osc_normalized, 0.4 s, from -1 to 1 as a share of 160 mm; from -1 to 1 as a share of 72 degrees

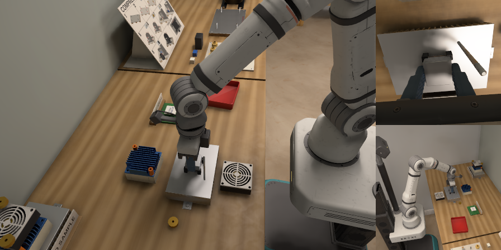R 458 223 69, 0 -1 -100, 6 -100 1, 40. Camera 324 642 650, 22 -67 -71, -96 -26 -6

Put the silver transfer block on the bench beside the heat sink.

[0.001, 0.001, 0.102, 0.000, 0.000, 0.000, 0.40]
